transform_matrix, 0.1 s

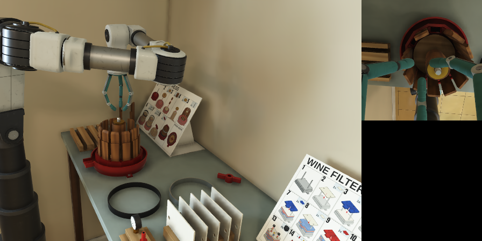R 410 -101 243, 6 4 -100, -71 -70 -7, 30, tips 0 -21 200, 18 11 199, -19 11 199. Base. Camera -320 -1073 674, 70 61 -37, 67 -74 6
matrix: 0.704 -0.708 0.059 0.410 -0.710 -0.703 0.035 -0.101 0.016 -0.066 -0.998 0.243; gripper: 0.030; thumb: 0.000 -0.021 0.200; index: 0.018 0.011 0.199; middle: -0.019 0.011 0.199
base: 0.000 0.000 0.000

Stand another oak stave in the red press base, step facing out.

matrix: 0.739 -0.667 0.092 0.462 -0.672 -0.738 0.054 -0.053 0.032 -0.101 -0.994 0.229; gripper: 0.029
